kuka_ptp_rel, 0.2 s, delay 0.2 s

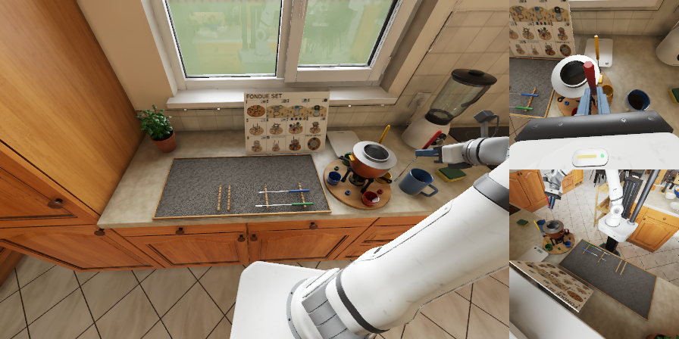R joints 52 17 107 57 55 -106, 509 -324 272, 68 24 -69, 34 -94 0, 10. Torso joints 558. Base. Camera 1 160 687, 66 9 -75, 13 -99 0

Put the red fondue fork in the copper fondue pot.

PTP_REL {A1 -0.92, A2 0.47, A3 0.29, A4 0.96, A5 -1.03, A6 -0.48}
GRIP(7.1)
